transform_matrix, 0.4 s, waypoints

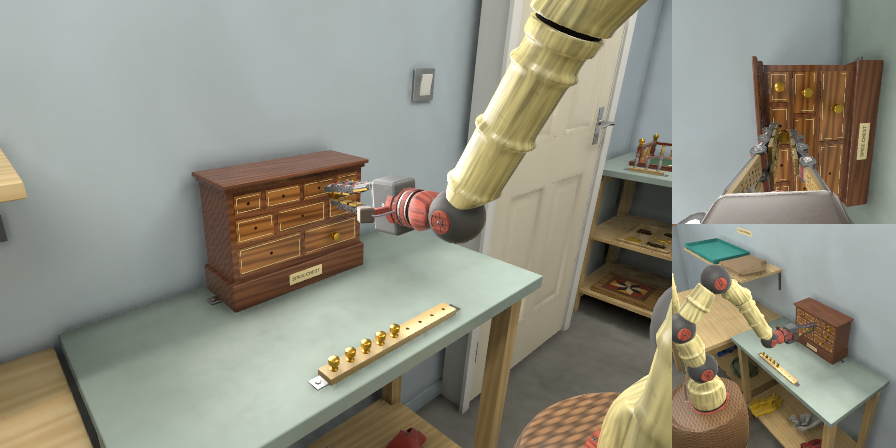R 621 144 211, 95 27 -12, -11 -5 -99, 15. Base. Camera -142 471 462, 86 -36 -35, -39 -92 0
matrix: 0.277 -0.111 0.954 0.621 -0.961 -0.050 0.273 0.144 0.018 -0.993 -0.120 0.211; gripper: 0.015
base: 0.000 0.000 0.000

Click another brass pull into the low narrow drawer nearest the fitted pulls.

matrix: 0.288 -0.004 0.958 0.641 -0.957 -0.017 0.288 0.151 0.015 -1.000 -0.009 0.212; gripper: 0.008
